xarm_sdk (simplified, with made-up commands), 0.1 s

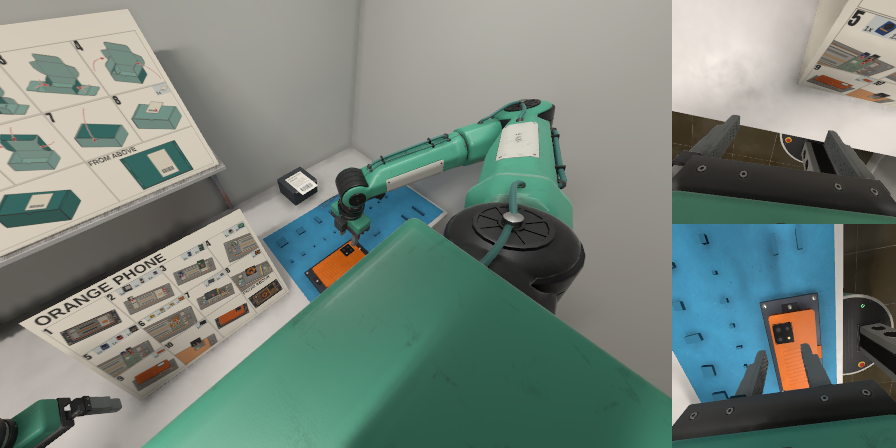R 366 -332 111, 0 0 -100, -100 2 0, 43. L 364 333 154, 0 0 -100, 2 -100 0, 110. Base. Head -42 53. Camera 108 -49 688, 44 -40 -80, -67 -75 0
right.set_servo_cartesian([366.0, -332.5, 110.5, -180.0, 0.0, -91.2])
right.set_gripper_position(331)
left.set_servo_cartesian([364.4, 333.0, 154.2, 180.0, 0.0, 1.0])
left.set_gripper_position(850)
base.move(0.0, 0.0, 0.0)
head.move(-41.8, 53.3)

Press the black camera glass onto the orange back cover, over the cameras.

right.set_servo_cartesian([366.9, -332.9, 134.9, -180.1, -0.1, -91.2])
right.set_gripper_position(553)
left.set_servo_cartesian([365.0, 332.7, 154.1, 180.0, 0.0, 1.0])
